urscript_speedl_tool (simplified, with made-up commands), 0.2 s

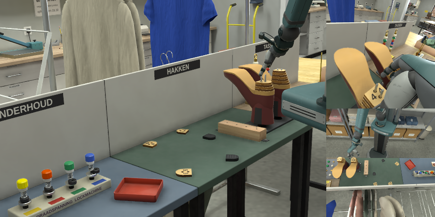R 400 379 1830, -44 88 16, 34 0 94, 55, tips 14 -1 124, 15 94 125, 6 43 74. Base. Camera 1440, -1 28 96, 100 4 0

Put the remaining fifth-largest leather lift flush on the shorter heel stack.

speedl(in_tool([0.060, -0.234, 0.070, 0.35, -0.43, -0.78]), a=5)
rq_move(125)
set_thumb([0.003, 0.006, -0.002])
set_index([0.000, -0.005, -0.001])
set_middle([0.000, 0.000, 0.000])
set_base([0.000, 0.000, 0.00])
